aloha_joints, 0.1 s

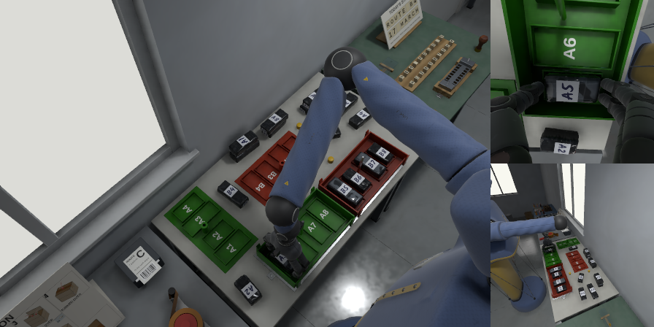R joints 94 8 -117 123 -66 -11 15, 481 74 40, 0 0 -100, -99 -11 0, 102, tips 0 -63 177, 15 62 178, -15 62 178. Torso joints 752. Base. Camera 153 425 1402, 44 -31 -84, -64 -76 -6
[1.634, 0.143, -2.034, 2.146, -1.151, -0.191, 0.268, 0.67, 0.000, -0.063, 0.177, 0.015, 0.062, 0.178, -0.015, 0.062, 0.178, 0.752, 0.000, 0.000, 0.000]

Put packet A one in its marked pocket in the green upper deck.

[1.648, 0.145, -2.022, 2.157, -1.159, -0.177, 0.278, 0.67, 0.000, -0.063, 0.177, 0.015, 0.062, 0.178, -0.015, 0.062, 0.178, 0.752, 0.000, 0.000, 0.000]
